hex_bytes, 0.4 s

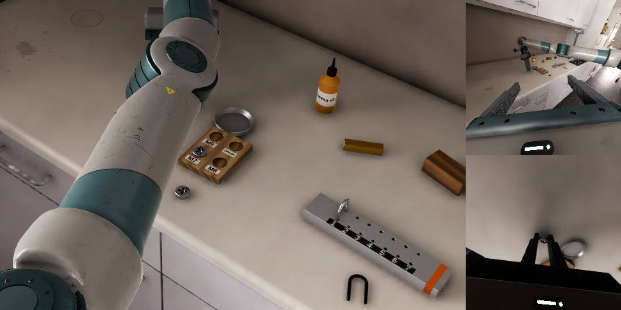R -50 794 995, 1 97 -25, 100 0 4, 24. L -566 532 794, 95 27 12, 20 -28 -94, 128. Camera 1727, 4 68 73, 100 -6 0

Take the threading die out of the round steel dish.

815801866800800801E458028028057FF800800000
